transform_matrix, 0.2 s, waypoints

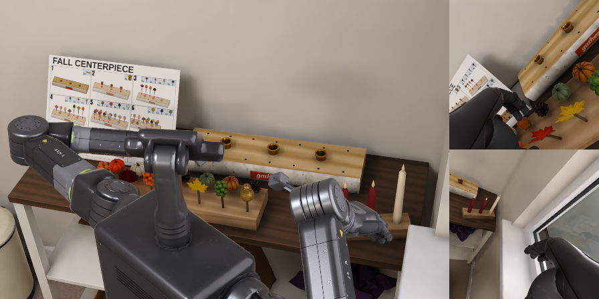R 187 -261 460, 0 0 -100, 100 0 0, 96, tips 15 -12 123, 21 106 124, 4 106 125, -13 107 122, -28 104 102. L 332 427 148, -3 22 -97, -87 -49 -8, 48, tips 15 -15 124, 24 -78 125, 6 -78 125, -10 -40 66, -22 -39 60. Base. Camera -560 -802 1446, 51 58 -63, 72 -69 -6
right matrix: 0.000 1.000 0.001 0.187 1.000 0.000 0.002 -0.261 0.002 0.001 -1.000 0.460; gripper: 0.096; thumb: 0.015 -0.012 0.123; index: 0.021 0.106 0.124; middle: 0.004 0.106 0.125; ring: -0.013 0.107 0.122; little: -0.028 0.104 0.102
left matrix: 0.499 -0.866 -0.034 0.332 -0.841 -0.493 0.222 0.427 -0.209 -0.082 -0.974 0.148; gripper: 0.048; thumb: 0.015 -0.015 0.124; index: 0.024 -0.078 0.125; middle: 0.006 -0.078 0.125; ring: -0.010 -0.040 0.066; little: -0.022 -0.039 0.060
base: 0.000 0.000 0.000

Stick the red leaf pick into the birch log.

right matrix: 0.000 1.000 0.000 0.187 1.000 0.000 0.001 -0.261 0.001 0.000 -1.000 0.460
left matrix: 0.502 -0.865 -0.024 0.333 -0.843 -0.495 0.211 0.428 -0.195 -0.086 -0.977 0.147; ring: -0.010 -0.040 0.065; little: -0.021 -0.039 0.060
base: 0.000 0.000 -0.001
